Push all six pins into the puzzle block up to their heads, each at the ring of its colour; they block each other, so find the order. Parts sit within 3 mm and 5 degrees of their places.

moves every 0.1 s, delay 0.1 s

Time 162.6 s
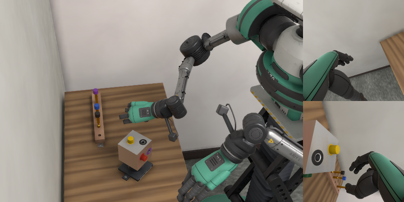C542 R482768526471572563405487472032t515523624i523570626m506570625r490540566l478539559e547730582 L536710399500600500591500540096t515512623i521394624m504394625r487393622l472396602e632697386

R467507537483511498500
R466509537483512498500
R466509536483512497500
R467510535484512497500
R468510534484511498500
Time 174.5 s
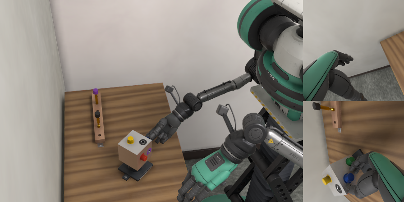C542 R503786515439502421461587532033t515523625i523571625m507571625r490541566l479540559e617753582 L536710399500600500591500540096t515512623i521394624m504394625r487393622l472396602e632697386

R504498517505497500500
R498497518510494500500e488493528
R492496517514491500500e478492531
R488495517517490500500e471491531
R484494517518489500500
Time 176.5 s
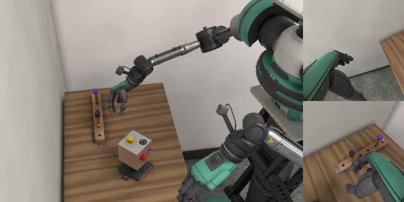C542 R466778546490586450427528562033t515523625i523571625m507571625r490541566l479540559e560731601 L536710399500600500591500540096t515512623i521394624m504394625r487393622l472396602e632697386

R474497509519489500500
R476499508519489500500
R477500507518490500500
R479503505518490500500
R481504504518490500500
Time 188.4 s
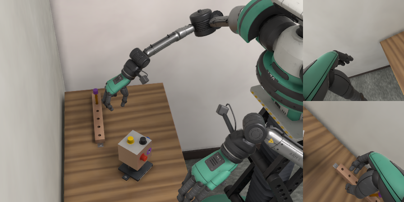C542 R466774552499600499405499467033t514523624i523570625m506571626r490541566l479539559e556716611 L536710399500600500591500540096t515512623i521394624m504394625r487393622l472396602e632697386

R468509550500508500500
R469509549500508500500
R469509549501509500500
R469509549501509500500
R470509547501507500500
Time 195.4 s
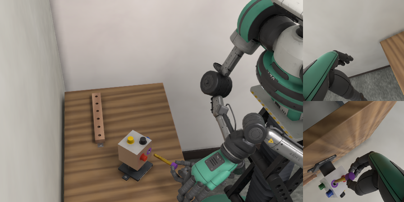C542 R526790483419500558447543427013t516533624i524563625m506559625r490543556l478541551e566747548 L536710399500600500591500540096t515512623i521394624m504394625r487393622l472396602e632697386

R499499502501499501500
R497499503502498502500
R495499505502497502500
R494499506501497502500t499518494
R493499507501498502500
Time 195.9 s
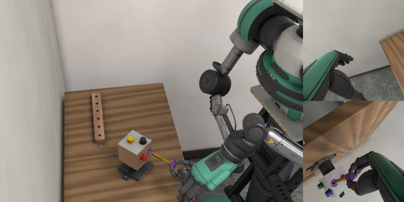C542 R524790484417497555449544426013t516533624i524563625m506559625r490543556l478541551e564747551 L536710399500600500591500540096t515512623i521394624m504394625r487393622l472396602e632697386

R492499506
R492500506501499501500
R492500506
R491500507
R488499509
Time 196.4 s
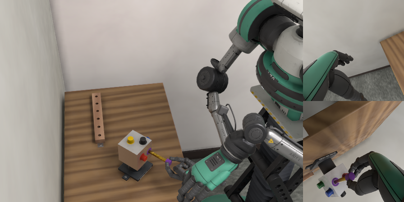C542 R520790487416495554450544425013t515533624i524563625m506559625r490543556l478541551e562746554 L536710399500600500591500540096t515512623i521394624m504394625r487393622l472396602e632697386

R484499511
R481500514e489494511
R479500515
R479500515
R480499515
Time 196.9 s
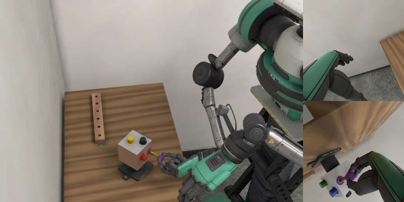C542 R512790493416495554450544425013t515533624i524563625m506559625r490543556l478541551e558744559 L536710399500600500591500540096t515512623i521394624m504394625r487393622l472396602e632697386

R480499514
R482499512
R485500511
R487500509
R490500507
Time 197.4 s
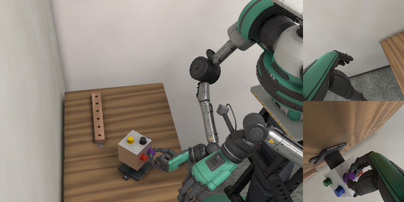C542 R505790498416495554450544425013t515533624i524562625m506559625r490543556l478541551e556742564 L536710399500600500591500540096t515512623i521394624m504394625r487393622l472396602e632697386

R494499505
hold
hold
hold
R497500502t501514496i499492498m500494498
R500500500t500505499i500497499m500498499
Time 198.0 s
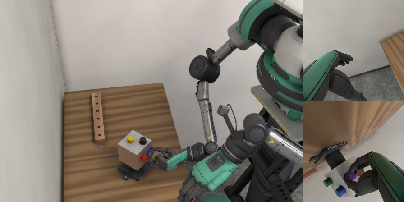C542 R504790499416495554450544425013t515533624i524562625m506559625r490543556l478541551e556742565 L536710399500600500591500540096t515512623i521394624m504394625r487393622l472396602e632697386

R500500500t500499500i500501500m500501500
Rt500499500
Rt500499500i499502500m500502500
Rt500498500i500502500m500503500
Rt500495500i500506500m500507500r500499501l500499501
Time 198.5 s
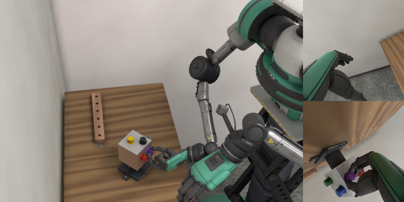C542 R504790499416495554449544426018t515530624i524565625m506561625r490543556l478541551e556742564 L536710399500600500592500540096t515512623i521394624m504394625r487393622l472396602e632697386

Rt500495500m500507500r500500503l500499504
Rt500499500i500501500m500503500r500500504l500499503
R503500498t500495500i500504500m500505500r500499503l501499506
R506500496t500491500i500509500m500510500r500497504l501499504
R510500493i500507500m500509500r500498504l501499504
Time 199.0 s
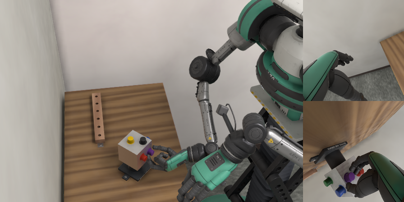C542 R505790498416495554449544426035t514522624i524573625m506572625r490541561l479539558e556743564 L536710399500600500591500540096t515512623i521394624m504394625r487393622l472396602e632697386

R514499490r500499504
R518495487r500500502
R521490485r500500502
R521485486
R520481487
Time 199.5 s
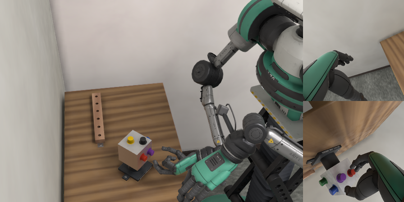C542 R514787492416495554450544425045t514517624i524577625m506577625r490540566l479539560e559744559 L536710399500600500591500540096t515512623i521394624m504394625r487393622l472396602e632697386

R515481490e498498493
R511483492
R506489496
R502495499
hold
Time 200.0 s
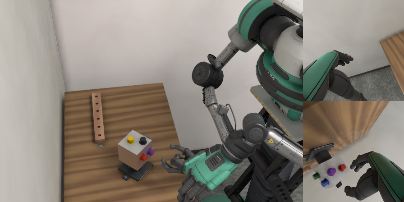C542 R519780488416495554450544425045t514517624i524577625m506577625r490540566l479539560e558744557 L536710399500600500591500540096t515512623i521394624m504394625r487393622l472396602e632697386

hold
R500500500
hold
hold
hold
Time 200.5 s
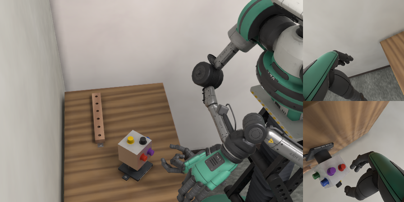C542 R519780488416495554449544426045t514517624i524577625m506577625r490540566l479539560e558744557 L536710399500600500591500540096t515512623i521394624m504394625r487393622l472396602e632697386

hold
hold
hold
hold
hold
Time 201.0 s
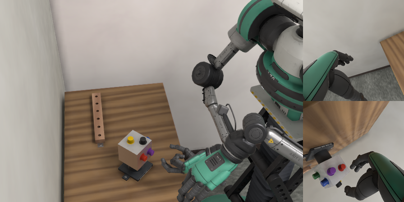C542 R519780488416495554449544426045t514517624i524577625m506577625r490540566l479539560e558744557 L536710399500600500591500540096t515512623i521394624m504394625r487393622l472396602e632697386

done
